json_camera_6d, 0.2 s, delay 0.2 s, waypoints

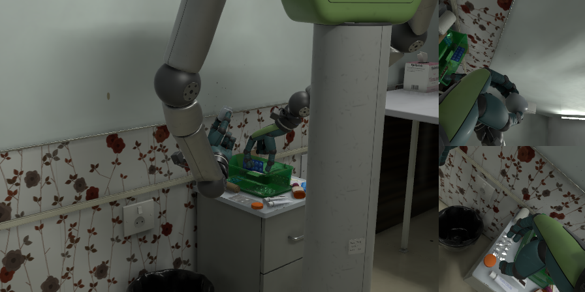R 116 56 1684, -11 98 18, -79 -19 58, 45, tips 15 17 124, 24 77 126, 6 77 125, -10 40 66, -21 39 60. L 17 -76 1544, 38 -90 22, 25 -13 -96, 26, tips 15 -23 125, 24 -66 126, 6 -63 125, -10 -43 56, -22 -42 51. Camera 607, 1 -97 -25
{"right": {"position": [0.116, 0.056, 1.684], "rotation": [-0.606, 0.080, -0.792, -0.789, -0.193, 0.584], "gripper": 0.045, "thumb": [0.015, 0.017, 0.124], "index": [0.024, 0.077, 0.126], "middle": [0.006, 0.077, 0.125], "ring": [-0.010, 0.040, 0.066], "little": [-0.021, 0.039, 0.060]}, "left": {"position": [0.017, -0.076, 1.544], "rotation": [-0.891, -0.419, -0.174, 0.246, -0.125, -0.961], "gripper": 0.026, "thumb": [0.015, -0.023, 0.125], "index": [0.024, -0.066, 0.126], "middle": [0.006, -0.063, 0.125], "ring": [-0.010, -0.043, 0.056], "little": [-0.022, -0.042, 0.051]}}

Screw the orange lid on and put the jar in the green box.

{"right": {"position": [0.113, 0.130, 1.702], "rotation": [-0.708, 0.169, -0.686, -0.706, -0.179, 0.685], "gripper": 0.046, "thumb": [0.015, 0.017, 0.124], "index": [0.024, 0.077, 0.126], "middle": [0.006, 0.077, 0.125], "ring": [-0.010, 0.040, 0.066], "little": [-0.021, 0.039, 0.060]}, "left": {"position": [0.017, -0.076, 1.544], "rotation": [-0.885, -0.432, -0.174, 0.249, -0.123, -0.961], "gripper": 0.013, "thumb": [0.019, -0.051, 0.117], "index": [0.022, -0.050, 0.121], "middle": [0.006, -0.053, 0.121], "ring": [-0.010, -0.042, 0.056], "little": [-0.021, -0.041, 0.052]}}
